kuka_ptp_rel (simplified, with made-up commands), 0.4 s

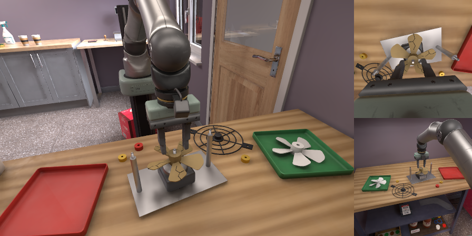R joints -5 56 -8 56 7 68 -3, 725 20 967, 0 0 -100, 3 -100 0, 46. Torso joints 560. Base. Camera 1082 -63 1258, -84 22 -50, 27 96 -3

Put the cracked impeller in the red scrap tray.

PTP_REL {A1 0.03, A2 1.38, A3 0.16, A4 0.63, A5 0.07, A6 -2.00, A7 -0.04}
